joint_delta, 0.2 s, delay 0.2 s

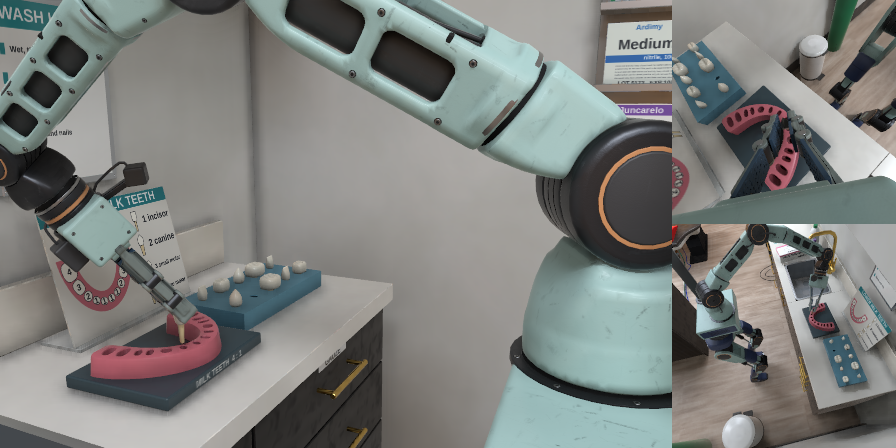R joints -20 54 -25 74 -13 78 127, 541 -89 967, -33 -54 -77, -86 51 1, 14. Torso joints 388. Base. Camera 47 504 1232, 40 -89 -21, -91 -41 -1

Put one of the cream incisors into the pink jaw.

R498504501511499484502494 B500500500
